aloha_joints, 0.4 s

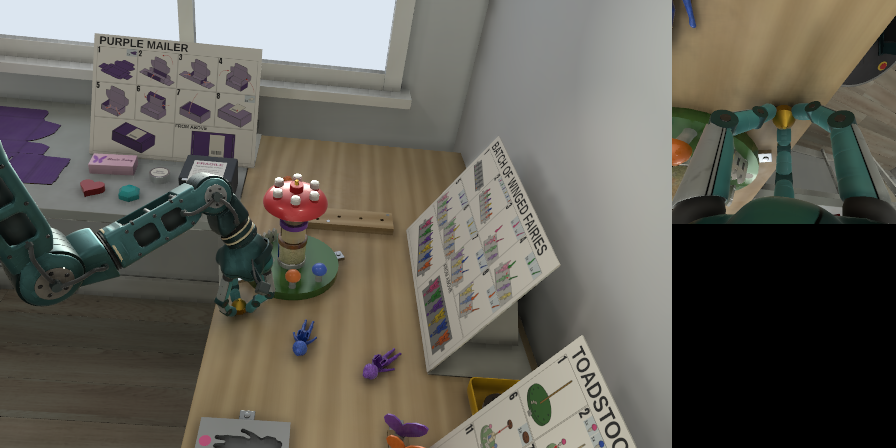R joints 11 7 98 -24 -79 -137, 441 -105 18, -5 6 -100, -58 81 8, 22, tips 0 -19 152, 17 10 151, -16 9 151. Torso joints 680. Base. Camera -110 -695 785, 66 47 -58, 63 -77 10
[0.188, 0.118, 1.714, -0.421, -1.377, -2.393, 0.15, 0.000, -0.019, 0.152, 0.017, 0.010, 0.151, -0.016, 0.009, 0.151, 0.680, 0.000, 0.000, 0.000]

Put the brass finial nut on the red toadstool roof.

[0.188, 0.117, 1.711, -0.422, -1.373, -2.391, 0.05, 0.000, -0.005, 0.145, -0.002, -0.001, 0.140, 0.002, -0.001, 0.141, 0.688, 0.000, 0.000, 0.000]
